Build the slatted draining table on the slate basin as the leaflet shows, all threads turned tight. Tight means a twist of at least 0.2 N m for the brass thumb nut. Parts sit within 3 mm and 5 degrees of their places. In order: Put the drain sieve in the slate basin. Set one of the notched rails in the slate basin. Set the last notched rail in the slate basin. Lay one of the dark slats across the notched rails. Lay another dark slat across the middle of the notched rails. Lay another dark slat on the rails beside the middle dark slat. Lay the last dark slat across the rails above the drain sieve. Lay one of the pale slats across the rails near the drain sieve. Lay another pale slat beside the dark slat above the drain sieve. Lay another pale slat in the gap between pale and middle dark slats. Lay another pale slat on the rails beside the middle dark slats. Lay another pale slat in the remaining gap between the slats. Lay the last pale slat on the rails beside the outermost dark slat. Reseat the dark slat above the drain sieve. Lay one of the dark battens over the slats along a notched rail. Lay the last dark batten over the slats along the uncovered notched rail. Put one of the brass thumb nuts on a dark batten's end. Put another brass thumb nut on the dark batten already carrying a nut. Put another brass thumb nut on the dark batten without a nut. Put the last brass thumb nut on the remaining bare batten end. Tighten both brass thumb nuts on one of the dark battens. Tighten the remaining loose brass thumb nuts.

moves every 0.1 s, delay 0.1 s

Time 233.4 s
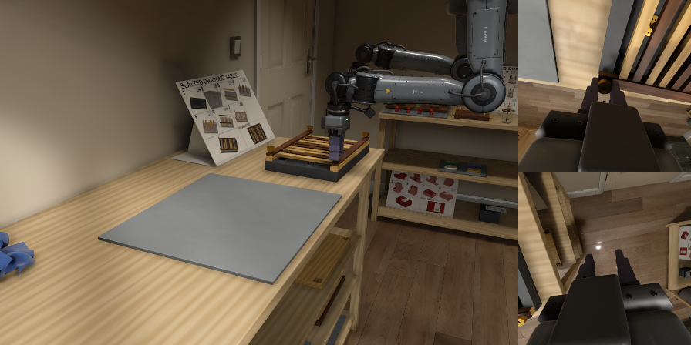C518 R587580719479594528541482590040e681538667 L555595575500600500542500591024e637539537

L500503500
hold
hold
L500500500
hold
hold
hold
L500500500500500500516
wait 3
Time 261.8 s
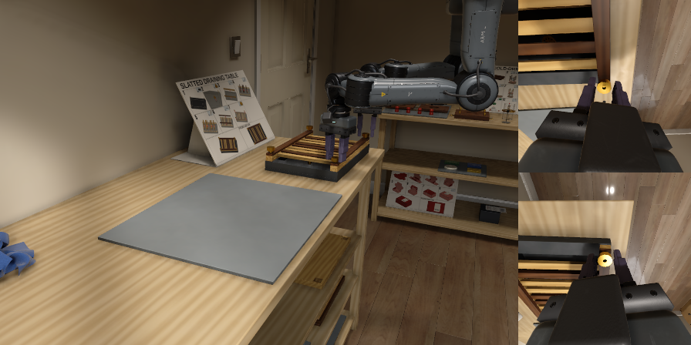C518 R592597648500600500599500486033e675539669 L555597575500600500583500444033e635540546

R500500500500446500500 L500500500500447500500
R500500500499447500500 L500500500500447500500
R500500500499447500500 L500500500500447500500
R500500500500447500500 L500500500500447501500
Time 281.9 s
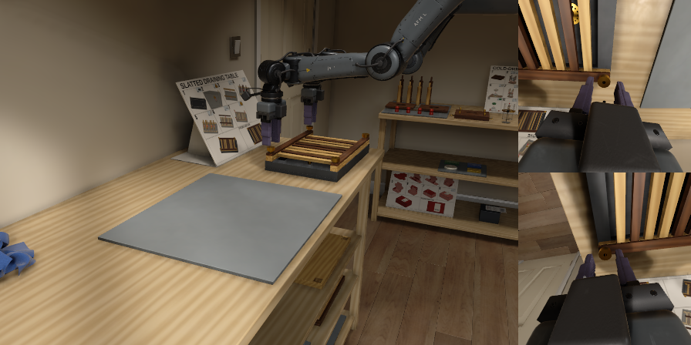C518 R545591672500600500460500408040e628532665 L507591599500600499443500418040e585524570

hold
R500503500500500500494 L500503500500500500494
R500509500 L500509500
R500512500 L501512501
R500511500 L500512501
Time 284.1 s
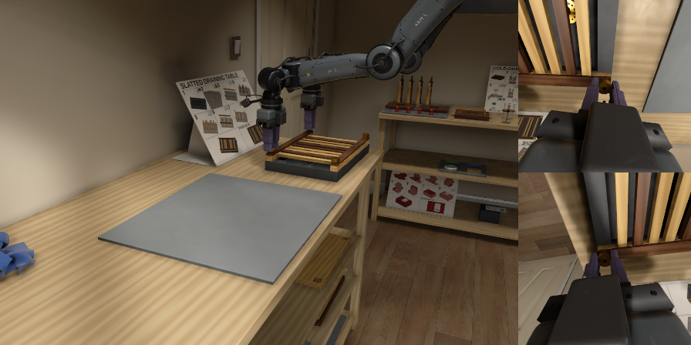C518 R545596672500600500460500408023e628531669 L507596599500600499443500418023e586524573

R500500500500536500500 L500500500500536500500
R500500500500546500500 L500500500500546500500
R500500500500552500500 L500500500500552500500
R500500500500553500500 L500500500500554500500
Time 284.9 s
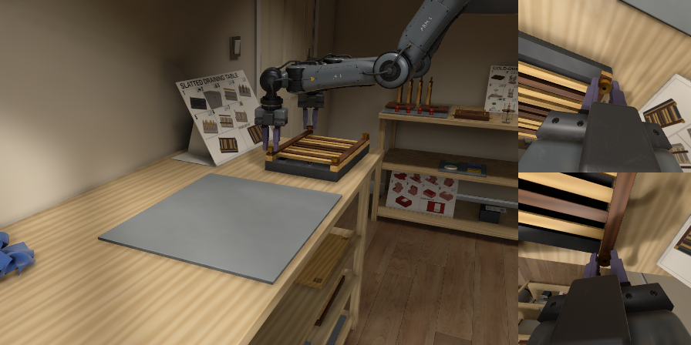C518 R545596672500600500401500516023e634534664 L507596599500600500406500535023e589529563

R500500500500553499500 L500500500499554500500
R500500500500553500500 L500500500499553500500
R500500500500553500500 L500500500500553500500
R500500500500552500500 L500500500500554500500
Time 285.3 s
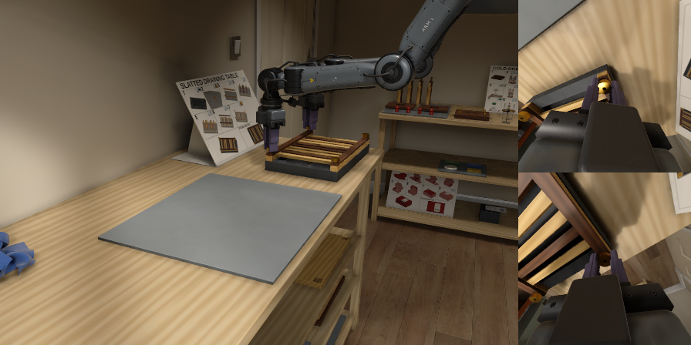C518 R545596672500600500445500583023e635535662 L507596599500600500462500593023e588530559

R500500500500553500500 L500500500499553500500
R500500500499553500500 L500500500499553500500e488495493
R500500500500553500500e490496494 L500500500500553500500
R500500500500553500500 L500500500500553500500
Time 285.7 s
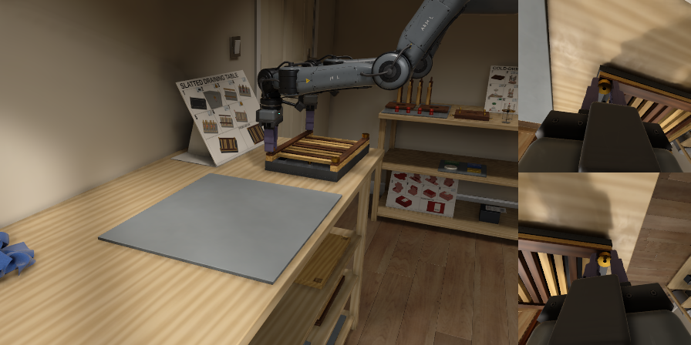C518 R545596672500600500523500597023e633534660 L507596599500600500542500591023e585529557

R500500500499553500500 L500500500499553500500
R500500500500553500500 L500500500499553500500
R500500500500553500500 L500500500500553500500
R500500500499553500500 L500500500500553500500
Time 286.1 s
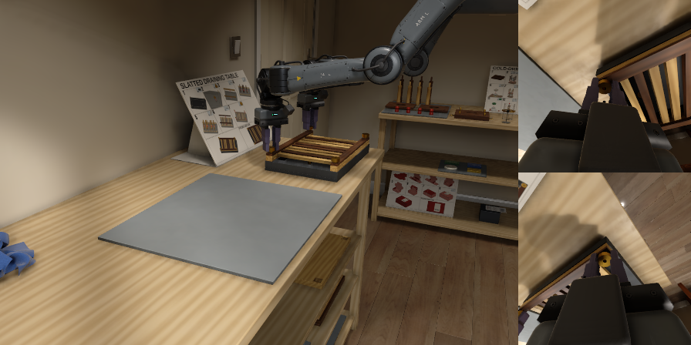C518 R545596672500600500587500550023e628532657 L507596599500600500595500532023e579525555

R500500500500552500500 L500500500500553501500
R501500500500553500500e488493491 L500500500500553501500
R501500500500553500500e495498496 L500500500500553500500
R501500500500553500500e500500500 L500500500500553500500
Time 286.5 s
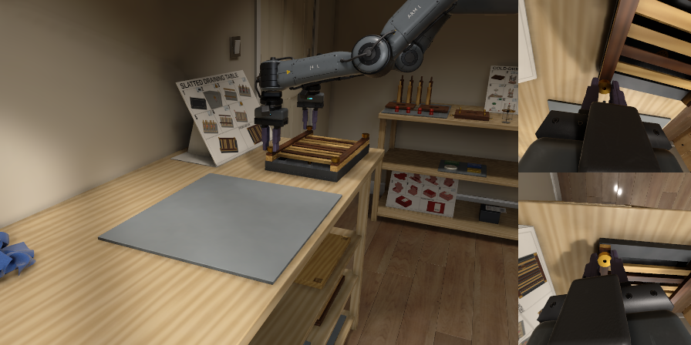C518 R545596672500600500596500471023e622529653 L507596599500600500588500452023e571520552

R500500500500550500500e500500500 L500500500500550501500
R500500500500544500500e500500501 L500500500500544500500
R501500500500531500500e502501501 L500500500500531500500
R501500500500514500500 L500500500500514500500
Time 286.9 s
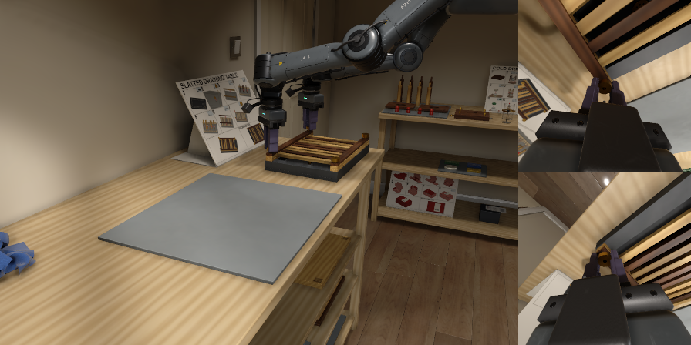C518 R545596672500600500550500413023e622529653 L507596599500600500531500405023e564514550

hold
hold
R500500500500499500510 L500500500500500500510
hold
hold
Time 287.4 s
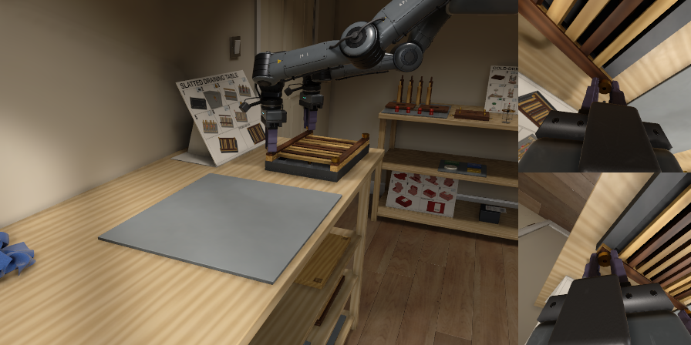C518 R545596672500600500538500408023e622529653 L507596599500600500519500402023e564513550

hold
hold
hold
R500500500500498500500 L500500500500497500500
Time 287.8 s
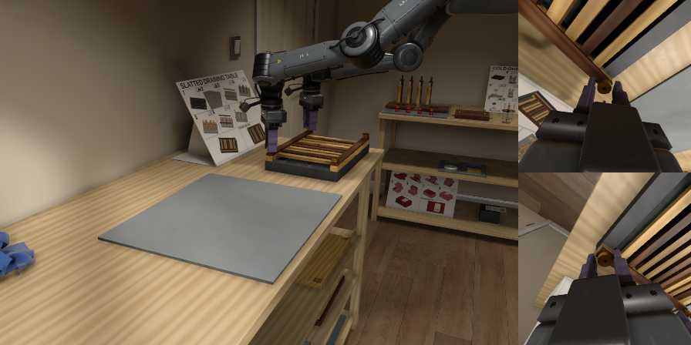C518 R545596672500600500539500408033e622529653 L507596599500600500519500402033e564513550

R500500500500485500500 L500500500500485500500
R500500500500470500500 L500500500500471500500
R501500500500458500500 L501500500500458500500
R501500500500450500500 L500500500500450501500
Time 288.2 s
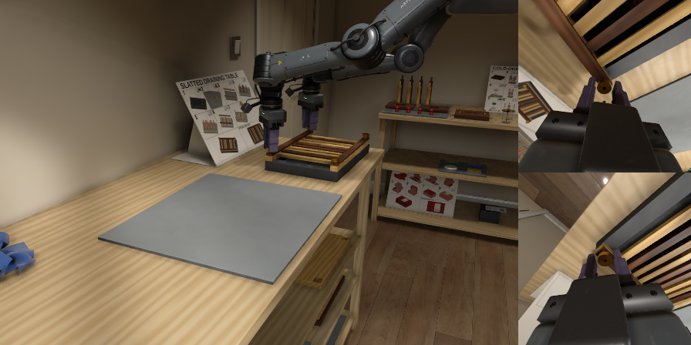C518 R544596672500600500559500419033e624530654 L507596599500600500541500409033e565514550

R500500500499448500500 L500501500500447500500
R500500500499447500500 L500500500500447500500
R499499500500447501500 L500500500499447500500
R501500500500447501500 L500500500500447500500e521515507
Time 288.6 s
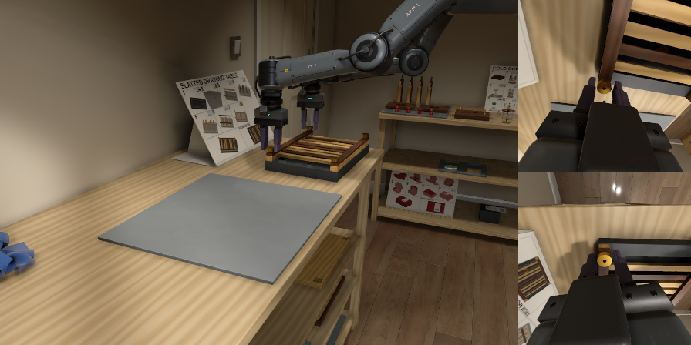C518 R544596672500600500599500485033e629533658 L507596599500600500594500465033e571520552

R501501500499447500500 L500501500500447500500
R500501501499448500500 L501501500499447500500
R499500501500448500500 L500500500499448501500
R499499500500447500500 L500500500500448501500
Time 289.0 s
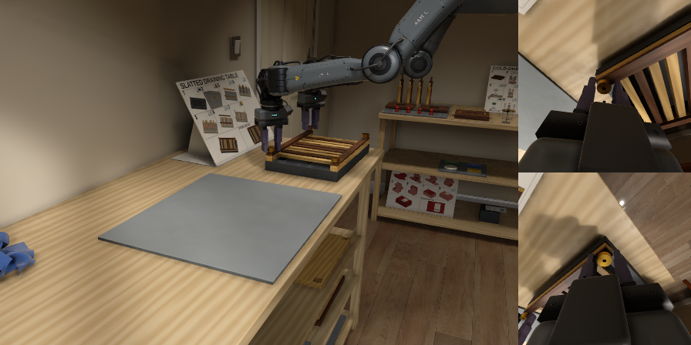C518 R545597672500600500578500562033e633534660 L508597599501600500589499545033e579525555

R500500499499447500500 L500500500500447501500
R500500500499447501500 L499500500500447500500
R500500500500447501500 L500500501500447500500
R500500500500448500500 L500500500500447501500
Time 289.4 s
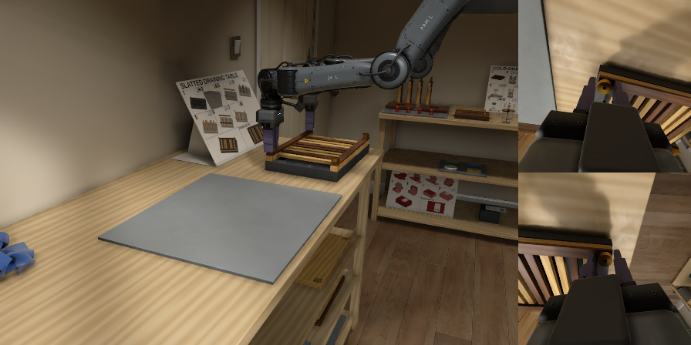C518 R545596672500600500508500600033e634535662 L508597599501600500528500596033e585529557

R500500500500448500500 L500500500499448501500
R500500500500447500500 L500500500499448500500
R500500501500447500500 L499500500500447500500
R499500500499447500500 L499500500500447501500
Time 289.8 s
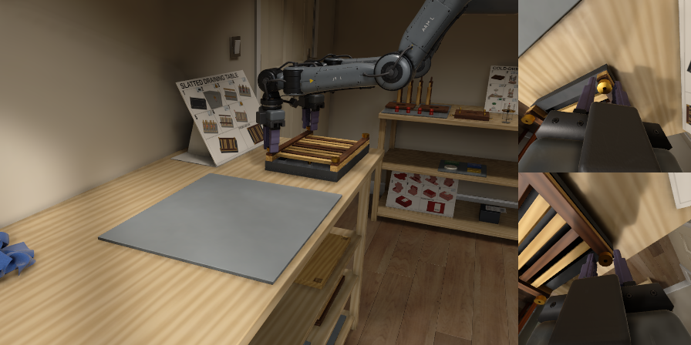C518 R545597672500600500433500574033e633534664 L508597599500600500450500586033e588530560

R500500499499447500500 L500500501500447501500
R500499500500447500500 L500500500500448500500
R500500500500447500500 L500500500500448500500
R499500500500448500500 L500500500499447500500e497496509
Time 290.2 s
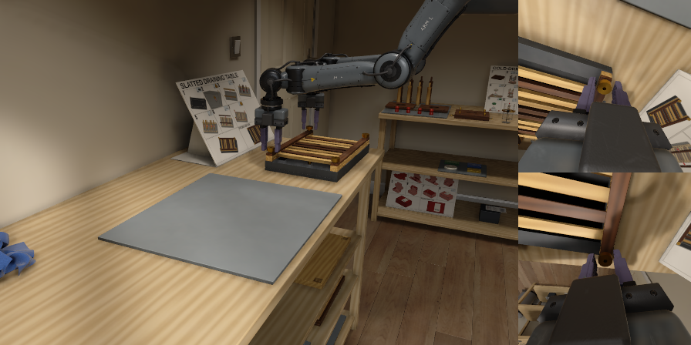C518 R545597672500600500400500501033e630532668 L507597599500600500403500522033e589529564

R500500500500448500500 L500500500499447500500
R500500500499448500500 L500500499500448500500
R500500501499453500500 L500500500500453500500
R500500501500462500500e493494509 L500499501499462500500
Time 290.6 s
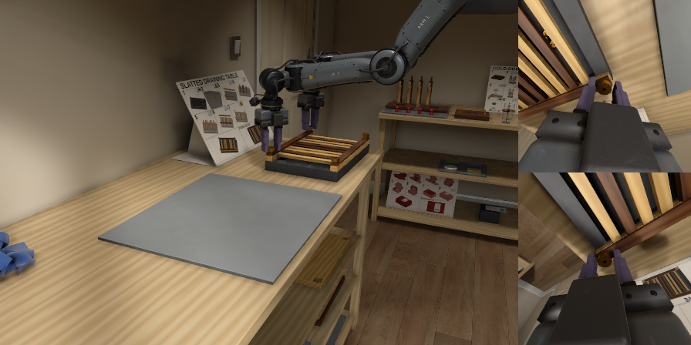C518 R545597672500600500430500428033e624529674 L508597599500600500417500444033e587526569

R500500500500478499500 L500500500499478500500
hold
R500500499
hold
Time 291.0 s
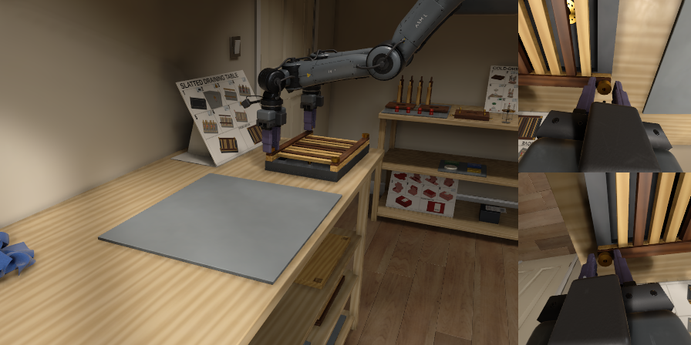C518 R545596672500600500461500408033e622527677 L508597599500600500443500418033e586524573

hold
L500500500500500500500
R500500500500500500467 L500500500500500500467
hold
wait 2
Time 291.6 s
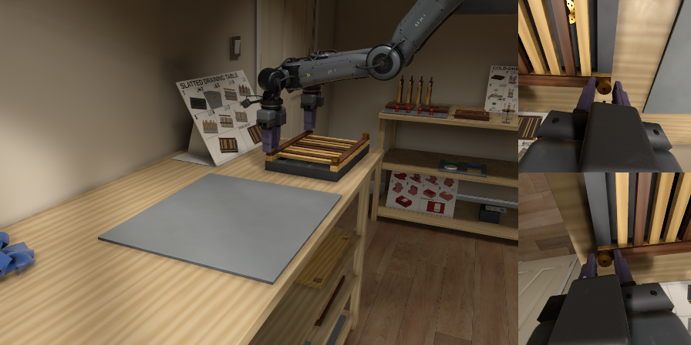C518 R545597672501600500461500408033e622527677 L508597599500600500443500418033e586524573

hold
hold
hold
hold
R500500500500508500500 L500500500500508500500
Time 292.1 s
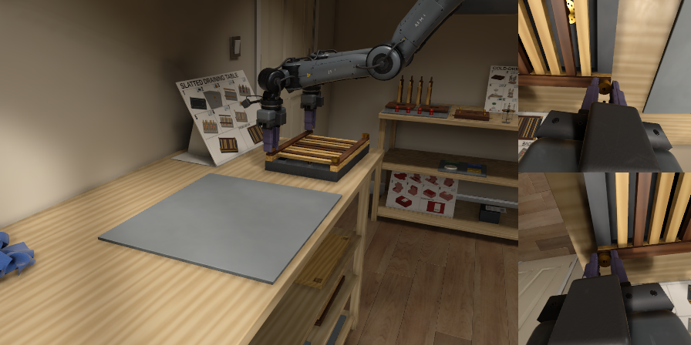C518 R545597672500600500461500408023e622527677 L508597599500600500443500418023e586524573

R500500500500522500500 L500500500500522500500
R500500500500536500500 L500500500500536500500
R500500500500546500500 L500500500500547500500
R500500500500552500500 L500500500500552500500
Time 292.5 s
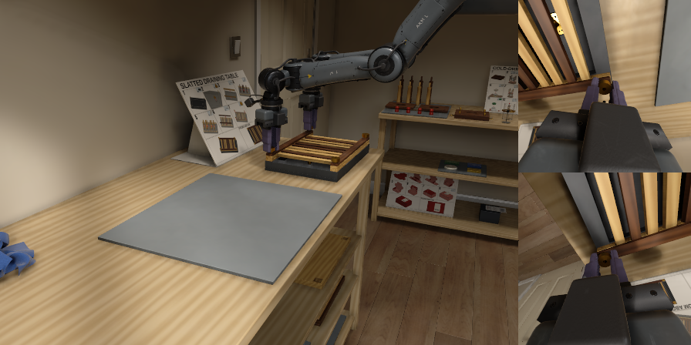C518 R545597672500600500434500425023e624529674 L507597599500600500420500440023e587526570

R500500501500554500500 L500500500500553500500
R500500501500554500500 L500500500500553500500
R500500501500553500500 L500500500500553500500
R500500501500553500500 L500500500500554500500
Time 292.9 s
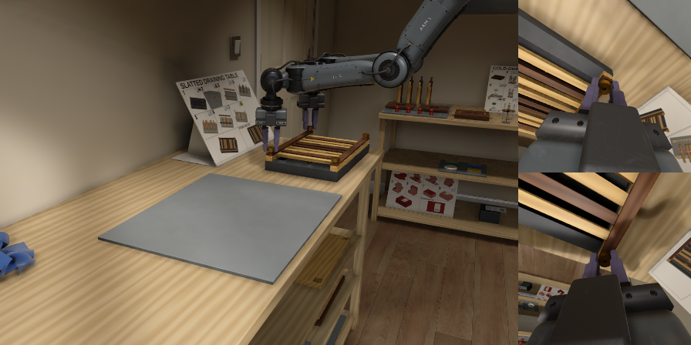C518 R545597672500600500400500495023e629532668 L507597599500600500401500516023e589529564

R501500501500554499500 L500500500500554500500
R501500501500553499500 L501500500500553500500
R501500501500553499500 L501500500499553500500
R501500501500553499500 L501499500499554500500
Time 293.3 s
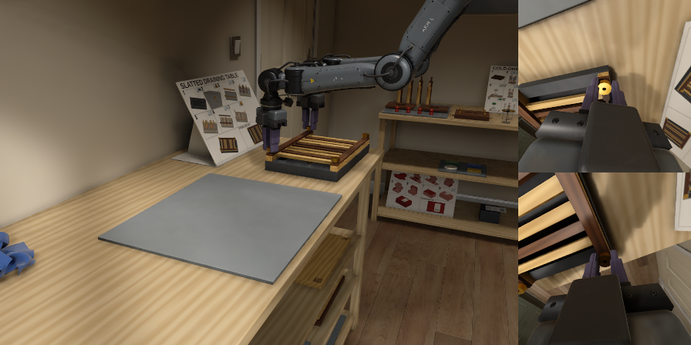C518 R544597672500600500428500570023e633534664 L507597599500600500444500583023e589530560

R501500501500553499500 L501499500500554500500
R501500500500553499500 L501499500500553500500e489495493
R501500500500553500500 L501499500499553500500
R501500500500553500500 L501499500499554500500
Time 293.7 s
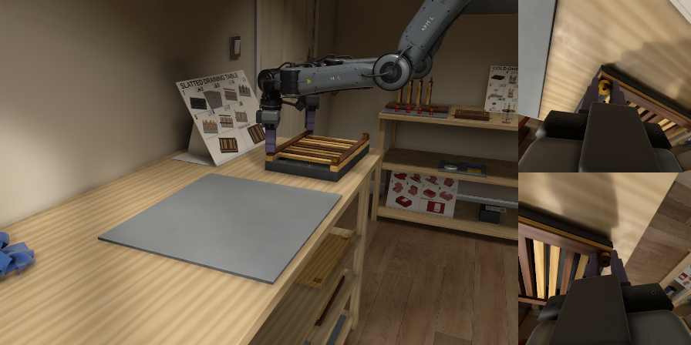C518 R544597672500600500502500600023e634535662 L507597599500600500522500598023e586529557

R501500500500553499500 L501499500499554500500
R501500500500553499500 L501499500499554500500
R501500500500552500500 L501499500499553500500
R501500499500553500500 L500499500499553500500
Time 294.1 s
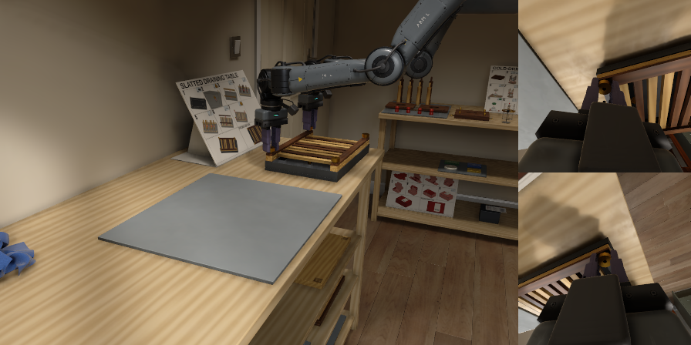C518 R544597672500600500575500566023e633534661 L507597599500600500587500550023e580526555

R501500499499553500500 L500499500499554500500
R501500499499553500500 L500499500500554500500
R500500499500553500500 L500499500500553500500
R500500499500552500500 L500499500500553500500
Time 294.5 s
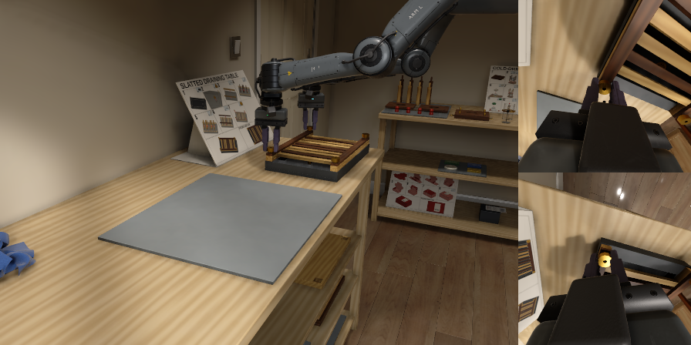C518 R545597672500600500600500491023e630533658 L507597599500600500596500470023e572520552

R500500499499552500500 L500499500500553500500
R500500499499550500500 L500499500500549500500
R500499499500544500500 L500499500500544500500
R500499499500531500500e492496494 L500499500500531500500e495496498
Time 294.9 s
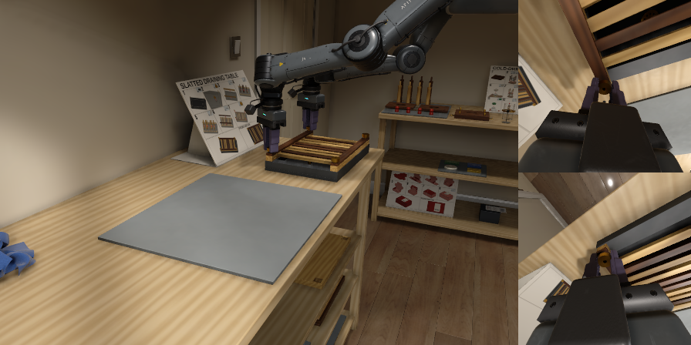C518 R545597672500600500563500422023e624530654 L507597599500600500546500411023e565514550

R500499500500514500500 L500499500500514500500
hold
hold
hold
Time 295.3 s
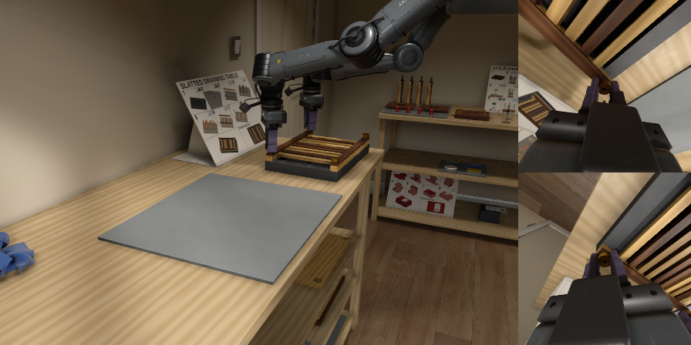C518 R545597672500600500538500408023e622529652 L508597599500600500519500402023e563513550

hold
L500498500
hold
hold
L500500500
hold
hold
hold
R500499500500499500510 L500500500500500500510
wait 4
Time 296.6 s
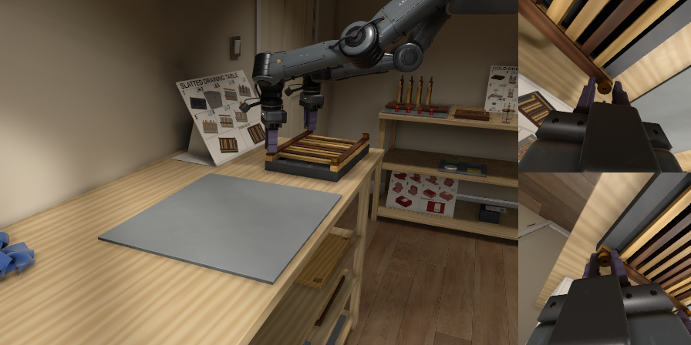C518 R545597672500600500538500408023e622529652 L507597599500600500519500402033e563513550

hold
R499500500
hold
R500500500500494500500 L500500500500494500500
R500500500500480500500 L500499500500481500500
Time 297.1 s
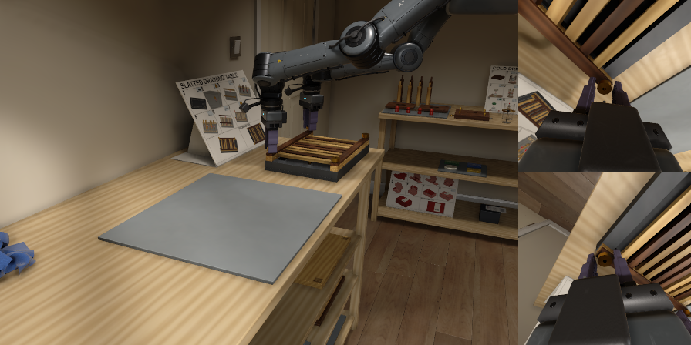C518 R545597672500600500539500408033e622529652 L507597599500600500519500402033e563513550

R500500500499466500500 L500498500500467500500
R500500500499456500500 L500499500500455500500
R500500500500449500500 L500500501500449500500
R501500500500447500500 L501500500499447500500
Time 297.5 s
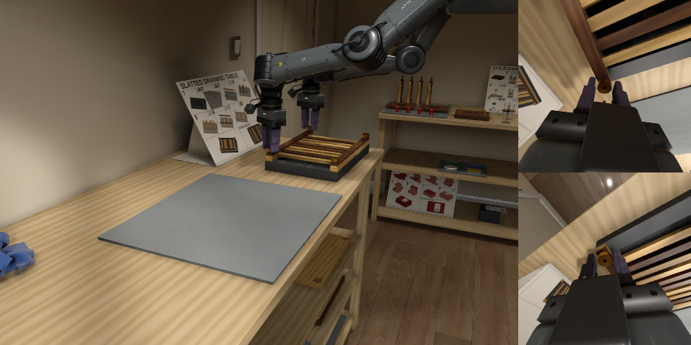C518 R545597672500600500576500435033e625531656 L507596599500600500562500421033e566516550

R501501500500447501500 L500500500499447500500e519516506
R500500500499447501500 L500500500500447501500
R500500500499447500500 L501501500500447500500
R499499500500448500500 L500500500500447500500
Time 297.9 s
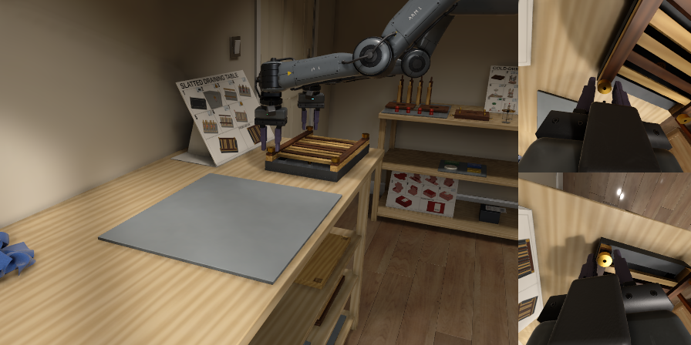C518 R545597672500600500599500512033e631534659 L508596599500600500600500491033e574522553

R500500501500448501500 L499499500500447501500
R501501500499447500500 L500500500499447501500
R500500500500447500500 L501501500500447500500
R498499500500447501500 L499500500500448500500
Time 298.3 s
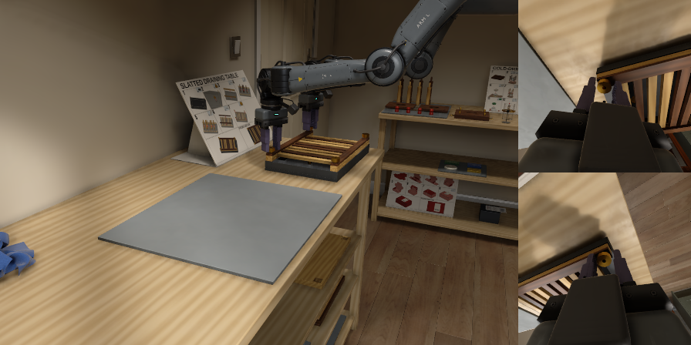C518 R545597672500600500559500581033e634535661 L508596599500600500574500567033e581527555

R500500500499447500500 L500500500500448500500
R501500500499447500500 L500500500500447501500
R500500500500448500500 L500500500499447501500
R500500500500448500500 L500500500499447500500
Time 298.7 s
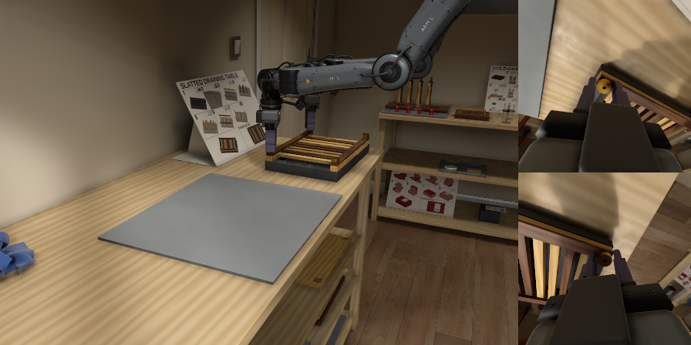C518 R545597672500600500481500598033e634535662 L507596599500600500502500600033e587530558

R499500500500447500500 L500500501500448500500
R500500500500447500500 L499500500500448501500
R500500500499447500500 L500500500500447501500
R500500500499447500500 L500500500500447500500
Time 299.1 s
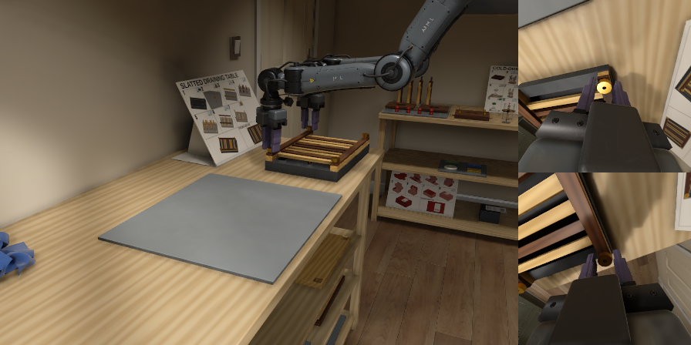C518 R545597672500600500416500554033e632534665 L507596599500600500429500570033e589530560

R499500500500447500500 L500500500500447500500
R500500500500447500500 L499500500499447500500
R500500500499448500500 L500500500499447500500
R500500500499448500500 L499499500500447500500e497494511
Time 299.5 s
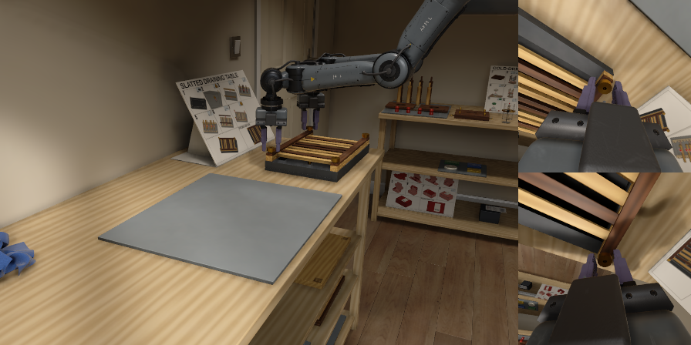C518 R545597672500600500403500475033e628532669 L508597599500600500400500496033e588528565

R500500500500449500500 L500500500500450500500
R500500500500455500500 L500500499499455500500
R500499501499466500500e494495508 L500500501499466500500
R500500500499483500500 L500500500500483500500
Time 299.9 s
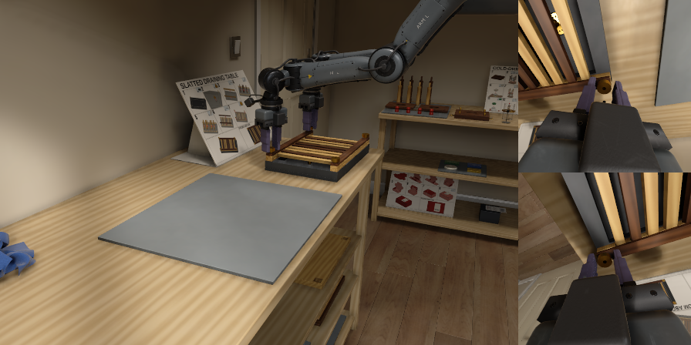C518 R545597672500600500447500415033e623528676 L507596599500600500431500428033e586525571

hold
hold
hold
hold
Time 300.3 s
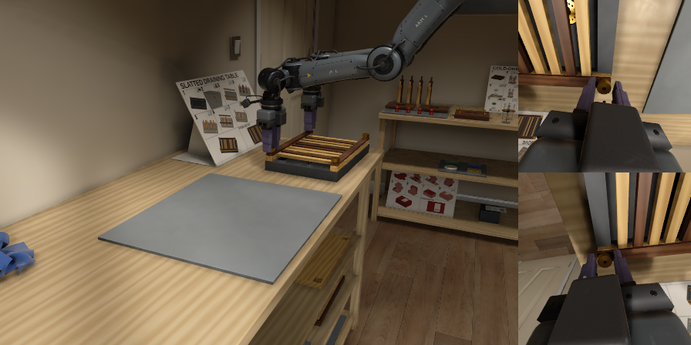C518 R545597672500600500461500408033e623527677 L508596599500600500443500418033e586524572

hold
L500501500
hold
hold
R500500500500500500467 L500500500500500500467
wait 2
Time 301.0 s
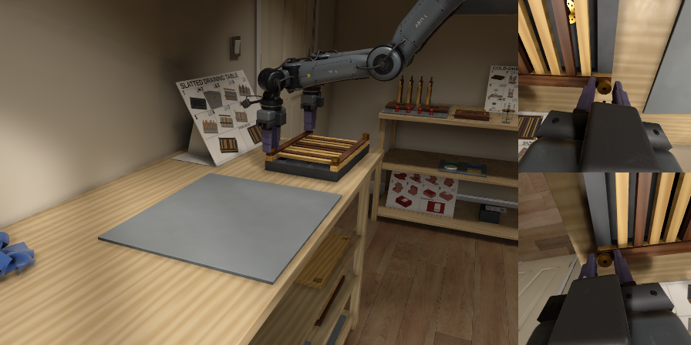C518 R545597672500600500460500408033e623527677 L508597599500600500443500418033e586524572

hold
hold
hold
R500499500500501500500 L500500500500501500500
R500499500500512500500 L500500500500512500500
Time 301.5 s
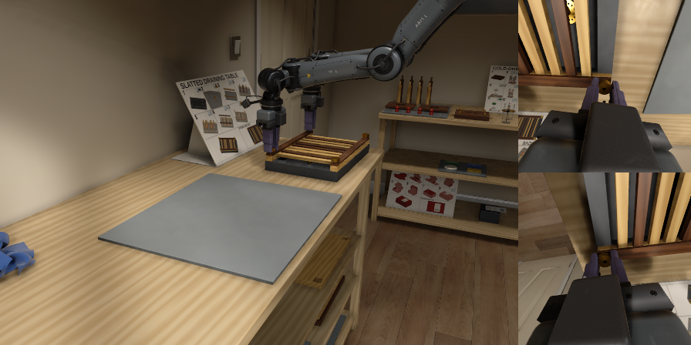C518 R545597672500600500460500408023e623527677 L508597599500600500442500418023e586524572

R500499500500526500500 L500500500500527500500
R500499500500539500500 L500500500500540500500
R500499500500549500500 L500500500500548500500
R500499500500553499500 L500500500500552500500
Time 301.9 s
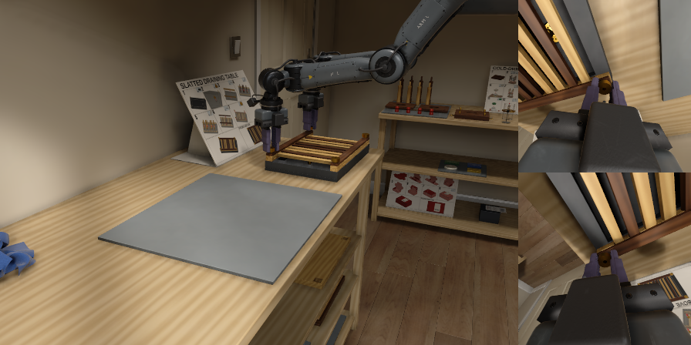C518 R545597672500600500424500435023e625529673 L507597599500600500412500453023e587526569

R500499501500554499500 L500500500500554500500
R500499501500554500500 L500500500500554500500
R500499501500554500500 L500500501500553500500
R500499501500554499500 L500500501500553500500
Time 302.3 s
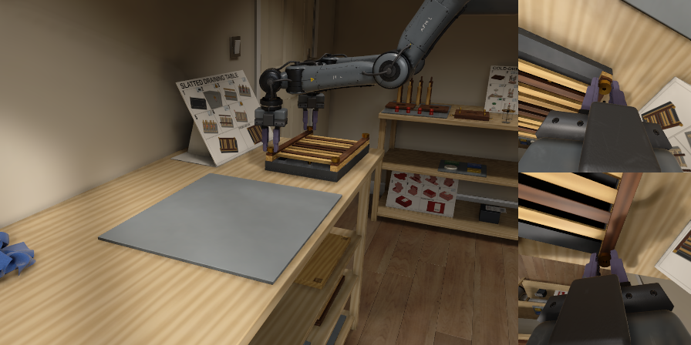C518 R545597672500600500401500511023e630533668 L507597599500600500405500532023e588529564

R501499501500554499500 L500500500500554500500
R501499501500554500500 L501500500500553500500
R501499501500554500500 L501500500500553500500
R501499501500554500500 L501500500500553500500
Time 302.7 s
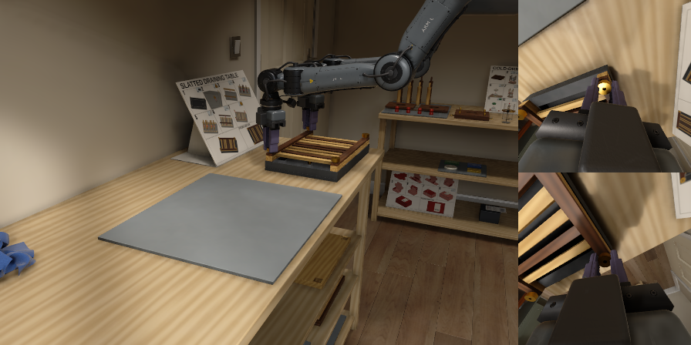C518 R544597672500600500440500580023e633534664 L507597599500600500459500591023e588530560

R501499501500554500500 L501500500500553500500e491497492
R501499500500553500500 L501500500500553500500
R501499500500553500500 L501500500500553500500
R501499500499554500500 L501500500500553500500
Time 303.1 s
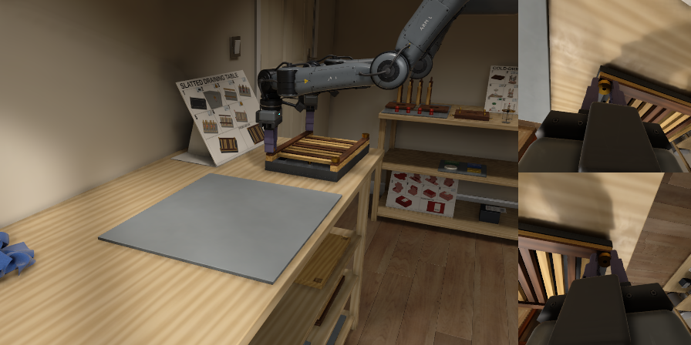C518 R544597672500600500518500598023e635535662 L507597599500600500538500592023e585529557

R501499500499554500500 L501500500500553500500
R501499500500554500500 L501500500500553500500
R501499500500554500500 L501500500500553500500
R501499499499554500500 L500500500500553500500
